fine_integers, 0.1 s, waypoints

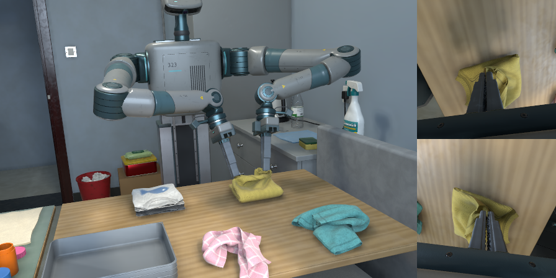R 480 85 67, 33 21 -92, -94 -4 -34, 4. L 473 197 70, 34 -15 -93, 94 5 33, 3. Base. Camera 1679 -246 478, -95 20 -23, 21 98 -5
47986,8482,6726,-20230,18696,-1440,443,47270,19695,6967,19487,19863,1833,265,0,0,0

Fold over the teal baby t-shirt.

46210,8406,5078,-20260,18737,-1370,629,45818,19675,4958,19486,19864,1833,492,-36,-19,-1
